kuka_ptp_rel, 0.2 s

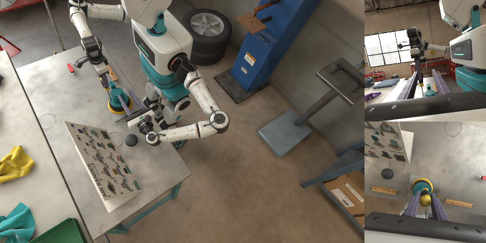R joints 109 13 -86 94 -71 97 -98, 395 1 241, 0 0 -100, 3 -100 0, 33. L joints 105 86 -118 113 5 65 -106, 354 177 306, -1 -100 6, -100 1 0, 48. Torso joints 394. Base. Camera 536 782 1203, -33 -34 -88, -82 57 8

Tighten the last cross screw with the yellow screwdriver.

R: PTP_REL {A1 -1.27, A2 -0.31, A3 1.67, A4 -0.05, A5 -1.34, A6 1.67, A7 -16.07}
R: GRIP(0.1)
L: PTP_REL {A1 0.00, A2 0.06, A3 -0.01, A4 0.02, A5 -0.02, A6 0.03, A7 -0.02}
